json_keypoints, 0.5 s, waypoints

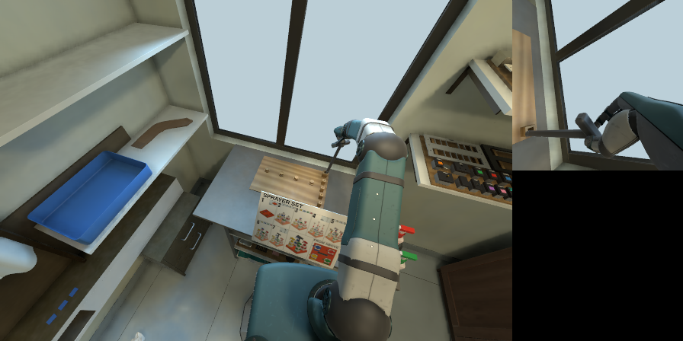R 810 -115 329, 14 -38 -92, 94 34 0, 6, tips 16 31 124, 15 61 125, 7 45 63. Base. Camera 14 187 1028, 60 11 -79, 19 -98 0
{"arm": {"points": [793.1, -69.9, 438.7, 797.1, -119.6, 328.8, 821.9, -110.7, 328.8], "thumb": [15.6, 31.5, 123.8], "index": [15.5, 61.1, 124.7], "middle": [6.8, 44.6, 62.6]}, "base": [0.0, 0.0, 0.000]}

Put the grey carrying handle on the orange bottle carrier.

{"arm": {"points": [610.5, -110.6, 449.8, 610.9, -159.6, 339.8, 630.4, -155.1, 339.7], "thumb": [17.1, 48.1, 118.4], "index": [18.4, 45.5, 119.2], "middle": [6.8, 44.7, 62.5]}, "base": [0.1, 0.0, 0.001]}
